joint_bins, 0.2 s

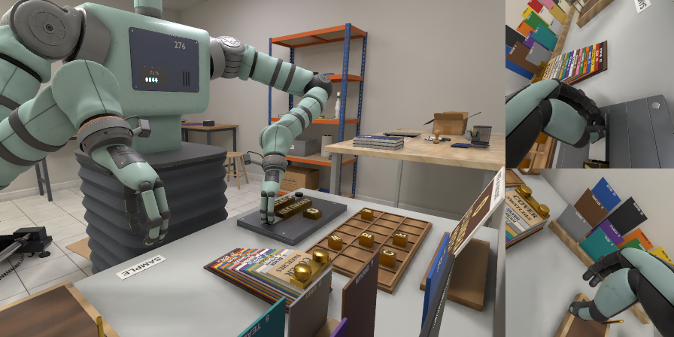R joints 6 34 -11 135 56 -111 68, 381 -249 143, 0 0 -100, 100 0 0, 33, tips 12 16 104, 18 62 105, 4 62 105. L joints 58 55 -97 123 29 -45 69, 319 95 36, 0 0 -100, -57 82 0, 15, tips 14 -26 104, 20 -52 105, 5 -55 105. Torso joints 317. Base. Camera 714 -420 303, -64 74 -22, 76 65 0

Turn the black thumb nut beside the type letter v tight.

128 128 128 128 128 128 128 107 128 128 128 128 128 128 128 128 128 180 118 77 109 148 206 46 1 128 129 129 128 127 129 128 128 128 128 128 128 128
